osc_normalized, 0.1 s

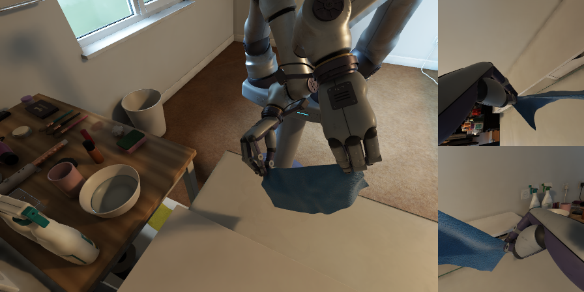R 581 87 894, 60 48 -65, 77 -57 28, 0, tips 17 40 137, 23 54 138, 5 52 138, -12 53 133. L 601 247 1047, -10 48 -87, -94 -34 -8, 0, tips 16 -46 138, 23 -59 139, 5 -57 139, -12 -53 133. Camera 924 191 1358, -56 -40 -73, -54 84 -5

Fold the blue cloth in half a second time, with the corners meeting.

[0.040, -0.049, 0.012, -0.078, 0.023, 0.043, 1.00, 0.000, 0.000, 0.000, 0.000, 0.000, 0.000, 0.000, 0.000, 0.000, 0.000, 0.000, 0.000, 0.021, -0.008, -0.033, -0.028, -0.039, -0.035, 1.00, 0.000, 0.000, 0.000, 0.000, 0.000, 0.000, 0.000, 0.000, 0.000, 0.000, 0.000, 0.000]
